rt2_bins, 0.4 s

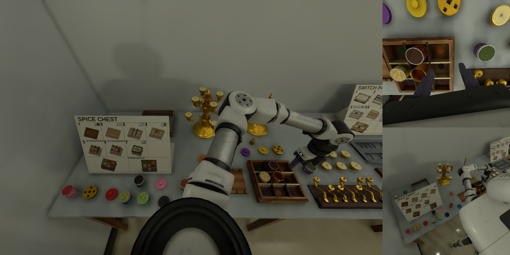R 551 -485 109, -1 2 -100, 19 -98 -2, 56. Base. Head 0 48. Camera 249 0 697, 67 0 -74, 0 -100 0

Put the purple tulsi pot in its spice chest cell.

0 143 60 123 127 129 75 126 128 128 128 128 128
